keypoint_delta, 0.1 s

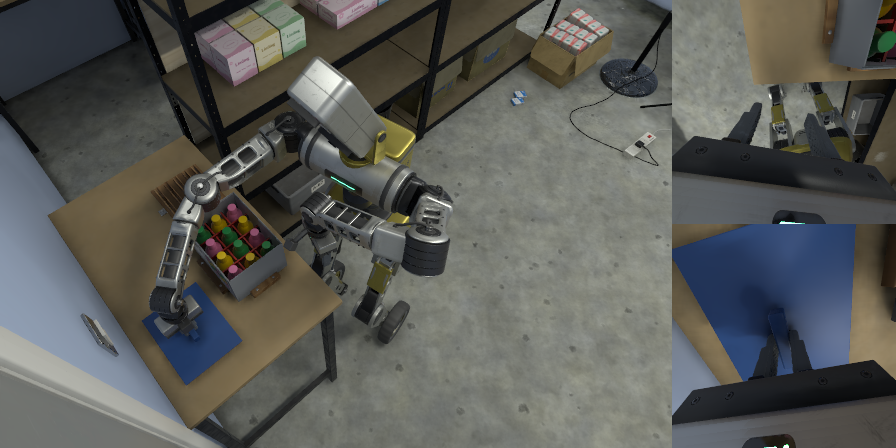R -432 1266 444, 0 100 1, 75 -1 66, 18. L -59 1105 598, 0 100 0, -43 0 90, 60. Base. Camera 1295, -1 85 53, 100 2 0

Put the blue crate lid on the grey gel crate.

R500494501506501504495501494 B500500500
